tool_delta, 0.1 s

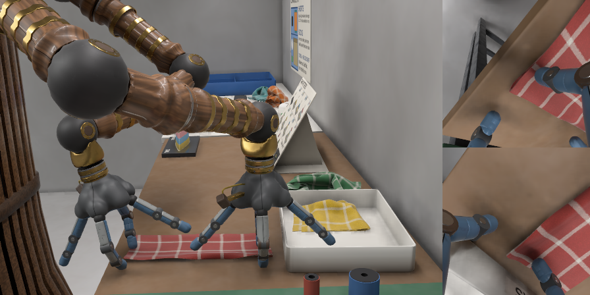R 66 495 998, 0 100 0, 2 0 100, 70, tips 0 -45 179, 144 0 160, 0 44 179, -146 0 157. L -231 497 1017, 27 96 -1, 9 -2 100, 70, tips 0 45 179, 146 0 158, 0 -45 179, -146 0 157. Base. Camera 522, -1 26 97, 100 4 0

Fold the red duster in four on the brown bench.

R500500488500500500501t500500500i503500497m500501500r499500500 L497500488500500500499t500500500i500500500m500500500r500500500 B500500500
